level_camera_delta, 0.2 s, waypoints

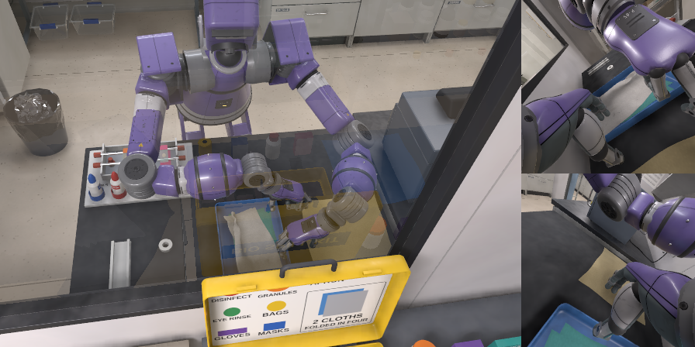R 128 1088 795, 0 100 0, 99 0 15, 68, tips 15 5 124, 24 88 126, 6 88 125, -10 40 66. L 153 1089 663, 0 100 0, 99 0 15, 68, tips 15 -5 125, 21 -88 125, 4 -88 126, -13 -88 122. Base. Camera 1169, 4 76 64, 100 -5 0

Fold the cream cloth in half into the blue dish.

R560503520500499500501t500500500i500500500m500501500r500500500 L560503511500498499499t500500500i500500500m500500500r500500500 B499500500
